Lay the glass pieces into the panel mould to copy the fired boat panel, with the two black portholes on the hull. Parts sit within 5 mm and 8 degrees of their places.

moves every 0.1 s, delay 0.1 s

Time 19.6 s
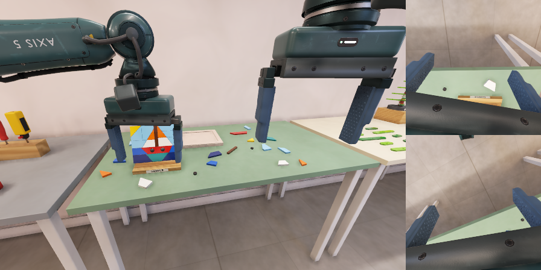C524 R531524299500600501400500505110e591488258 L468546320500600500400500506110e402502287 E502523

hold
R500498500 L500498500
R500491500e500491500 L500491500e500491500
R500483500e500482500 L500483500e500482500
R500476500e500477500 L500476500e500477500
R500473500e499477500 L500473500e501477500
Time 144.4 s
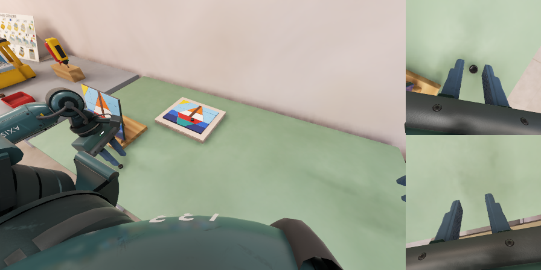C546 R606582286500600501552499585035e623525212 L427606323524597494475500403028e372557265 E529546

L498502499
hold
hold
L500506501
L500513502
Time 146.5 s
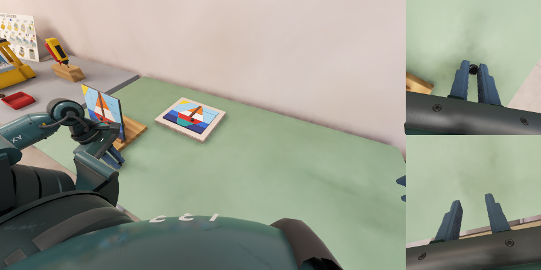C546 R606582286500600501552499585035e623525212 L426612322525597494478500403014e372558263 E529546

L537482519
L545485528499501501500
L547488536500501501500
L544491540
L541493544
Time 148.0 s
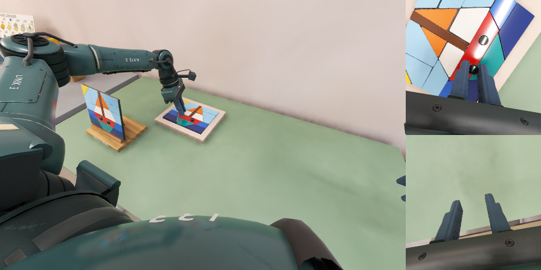C546 R606582286500600501552499585035e623525212 L475604382524597494477499403014e413531331 E529546

hold
hold
hold
L499505499
L499509498499500500500
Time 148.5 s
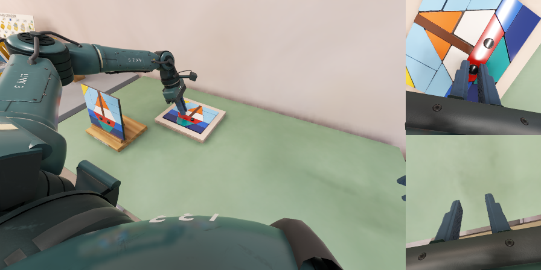C546 R606582286500600501552499585035e623525212 L476605383525597494477500403014e415531332 E529546

L499510499
L500506500
L500503500
hold
hold
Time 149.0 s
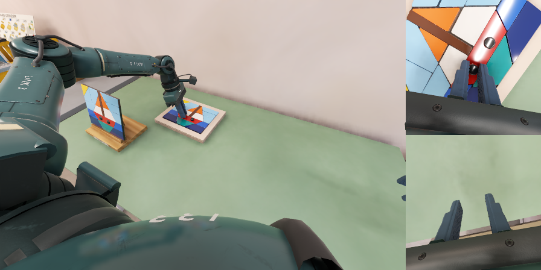C546 R606582286500600501552499585035e623525212 L475608382525597493477499403014e415532332 E529546

L500500500500500500510
L500500500500500500506
hold
hold
L500499500
L500492500
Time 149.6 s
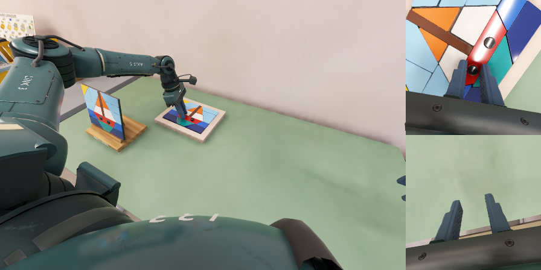C546 R606582286500600501552499585035e623525212 L475609382525597493477499403020e415532332 E529546

R500500500500500500540 L498484501500500500540
R500500500500500500540 L489478504501500502540
R500500500500500500540 L477475507501500505540
R500500500500500500540 L463473511501500507540
R500500500500500500540 L453471515502500509540
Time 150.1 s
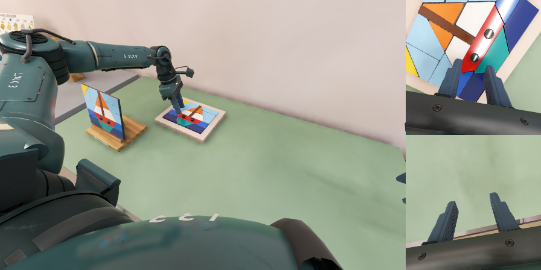C546 R606582286500600501552499585052e623525212 L471600384522597494477499403038e413529331 E529546

R500500500500500500540 L449469516502500510540
R500500500500500500539 L449468516502500510540e494486494
L456472513502500509540
L464478511502500508536
L475489508501500506500
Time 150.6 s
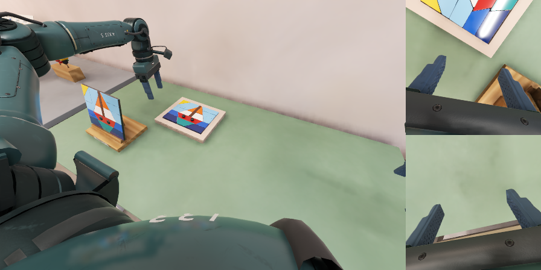C546 R606582286500600501552499585097e623525212 L446584392505600498477500403083e408524327 E529546

L484496506
L492499503500500502500
hold
hold
hold
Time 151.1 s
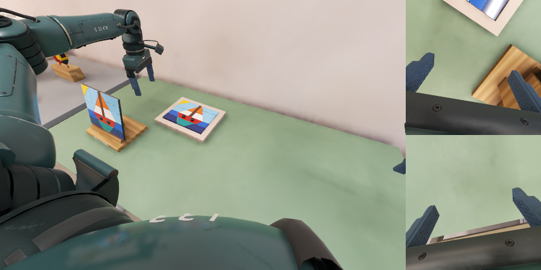C546 R606582286500600501552499585109e623525212 L438581395499600499477499403110e408523327 E529546

hold
hold
hold
hold
hold
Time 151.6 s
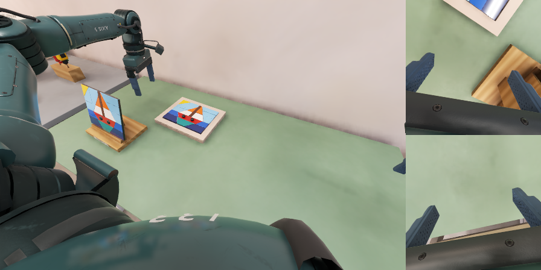C546 R606582286500600501552499585109e623525212 L438581395499600499477499403110e408523327 E529546

hold
hold
hold
hold
hold
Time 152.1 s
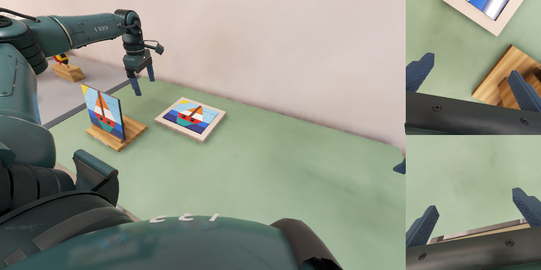C546 R606582286500600501552499585109e623525212 L438581395499600499477499403110e408523327 E529546

done
